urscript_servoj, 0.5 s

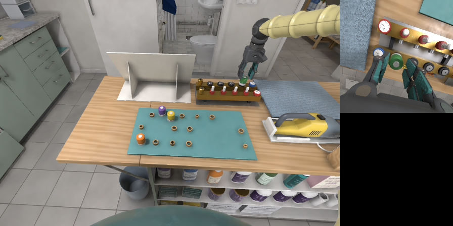R joints 123 38 32 73 -52 -67 18, 888 -447 128, 0 0 -100, 8 100 0, 44. Torso joints 652. Base. Camera 131 -5 622, 70 -3 -72, -4 -100 0
servoj([2.1505, 0.6570, 0.5505, 1.2741, -0.9037, -1.1715, 0.3219])
rq_move(155)
set_torso([0.652])
set_base([0.000, 0.000, 0.0000])

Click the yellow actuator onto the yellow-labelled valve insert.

servoj([2.2622, 0.6507, 0.5616, 1.4378, -0.9257, -1.1890, 0.3401])
rq_move(139)
set_torso([0.653])
set_base([0.000, 0.000, 0.0002])
